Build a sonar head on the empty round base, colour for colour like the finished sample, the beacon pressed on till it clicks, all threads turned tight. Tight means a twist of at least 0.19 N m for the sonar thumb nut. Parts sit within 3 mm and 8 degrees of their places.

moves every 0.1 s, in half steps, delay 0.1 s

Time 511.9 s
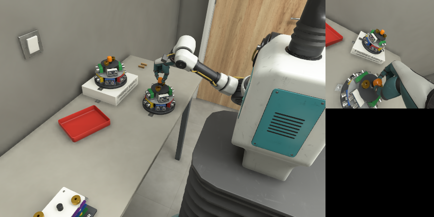C539 R508646487500600500427500568008t515533624i515565625m506545563r490543556l478542551e596633452

R501504496499500502500
R499504496
R499506496
R500506498
R500504498
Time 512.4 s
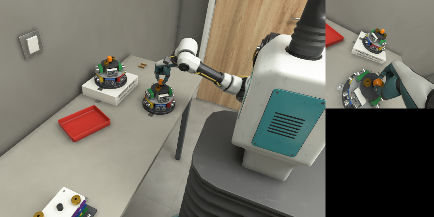C539 R509648487497600499427499568008t515533624i515565625m506545563r490543556l478542551e600632452

R500504498
R499504496
hold
hold
R500498498
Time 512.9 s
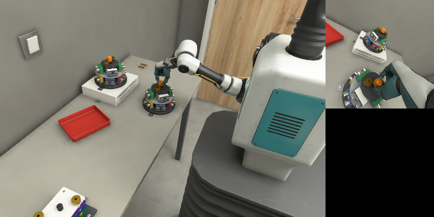C539 R509650487497600499427499568008t515533624i515565625m506545563r490543556l478542551e600632451

hold
hold
Rt502518494i503482494m500500501r500500501l500500501
Rt503528489i505472489
R500500498t503529488i505471488
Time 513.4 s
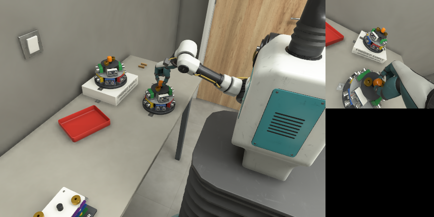C539 R509650487497600499427499568007t515533624i515565625m506545563r490543556l478542551e600632451

R500506498t503529487l501500500
R500508498r500500499l501500499
R500508498i505471487m500500499
R500512498
R500516498
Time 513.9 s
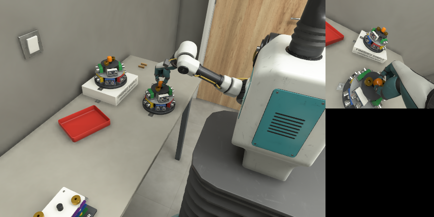C539 R509651487497600499427498568006t515534624i516565625m506545563r490543556l478542551e600633450

R500520498
R500524498t507528488
R500528498
R500530500t507528488i500472488
R500534500
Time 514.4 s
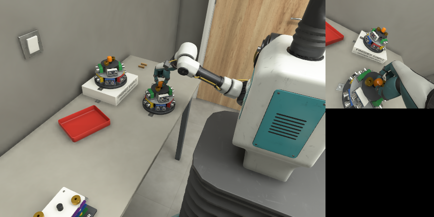C539 R508651487496600500427497568005t511535623i520564625m506545562r490543556l478542551e600634449

R502536500
R502538500
hold
hold
R502526500495500495500
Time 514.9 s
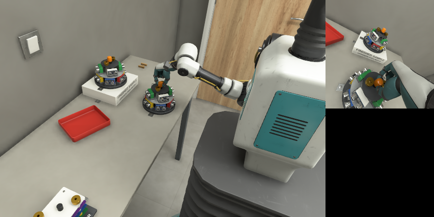C539 R508652486495600501427496568004t509535623i520564625m506545562r490543556l478542551e600634449

R502514500
R502504500
R502494500
R501494498
hold
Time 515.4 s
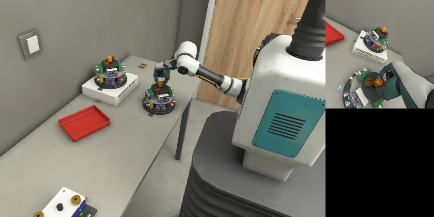C539 R508651487497600498426499568005t510535623i520564625m506545562r490543556l478542551e600633451

hold
R501496498t507522492i499479492
Rt506516495i498484495
Rt506512496i498487496
R502494500t506510497i499489497
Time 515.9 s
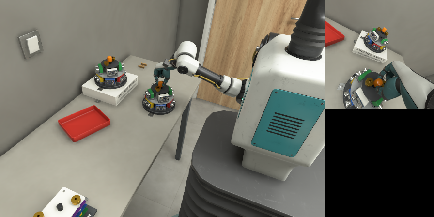C539 R508651486497600498426499568006t509534623i517565625m506545562r490543556l478542551e600633451

R502492501t506508498i500491498
R502490500t505507499i500493498
R504490499t504506499i500494498m500500501
Rt503506499r500500501l500500501
Rt502505499i500494499m500499502r500499502
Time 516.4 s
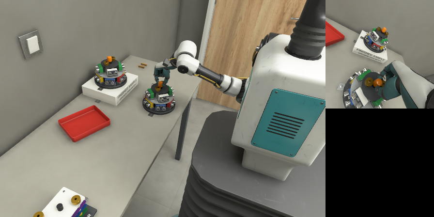C539 R508651487497600498426499568007t511533624i516566625m506545563r490543556l478542551e600633451

Rt501504499i500494499m500499502l501499502
Ri500494499m500499502r500499502
Rt501503499i500496499r500500501
Rt500501500i500498500m500500499r500500499l500501500
Rt500499500i500501500l499501499
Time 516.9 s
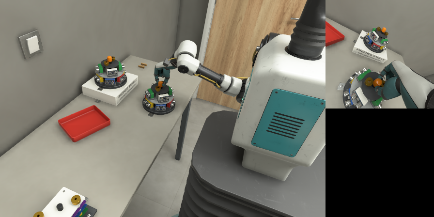C539 R509650487497600498426499568007t512533624i516567626m506544565r490542558l479541553e600632451

Rt500497500i500503500
R500494498t500495500i500505500
Rt502489500i500509499m500500504r500500503l500500501
Ri499504499m500500506r500499504l501497503
Rt502493500i499500500m500499507l501499503
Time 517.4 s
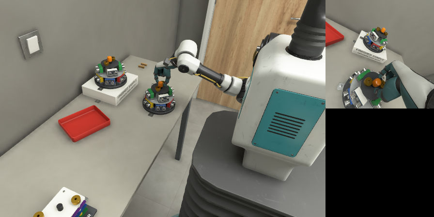C539 R509650487497600498427499568019t513525624i516574625m506544566r490542559l477541553e600632452

R499494496t502497500i499498500m500500506r500498504
R497482495l501500502
R493466489r500499503l500500502
R485450473m500500501r500500502
R476438454l500500502
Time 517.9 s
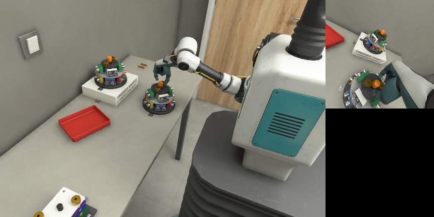C539 R508645485497600498427499568023t515521624i515573625m506544573r490539564l478540557e599632452

R478422442r500501501
R485408440r500501501
R503408454l500500501
R520416471
R528438487
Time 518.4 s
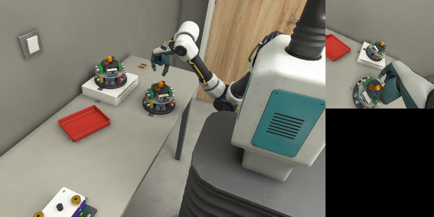C539 R505625473497600498427499568023t515521624i515573625m506543574r490540566l478540559e577638444

R524456496l501499501
R514476499
R503488497
hold
hold
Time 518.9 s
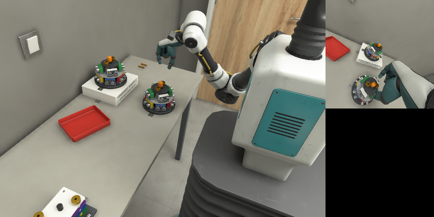C539 R510617473497600498427499568023t515521624i515573625m506543574r490540566l479539560e579632453

hold
hold
hold
R497498495
R497498495
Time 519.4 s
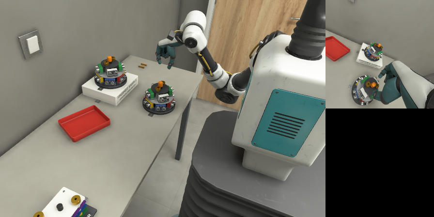C539 R510617473497600498427499568023t515521624i515573625m506543574r490540566l479539560e579632453

hold
hold
hold
hold
hold
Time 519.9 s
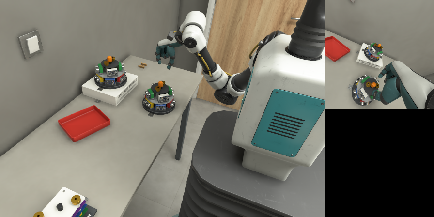C539 R510617472497600498427499568023t515521624i515573625m506543574r490540566l479539560e578632453

hold
hold
hold
hold
hold
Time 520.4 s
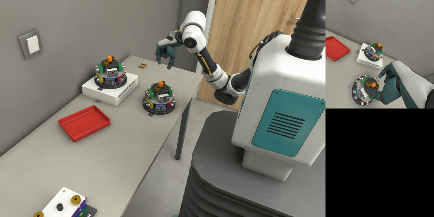C539 R510617472497600498427499568023t515521624i515573625m506543574r490540566l479539560e578632453

done
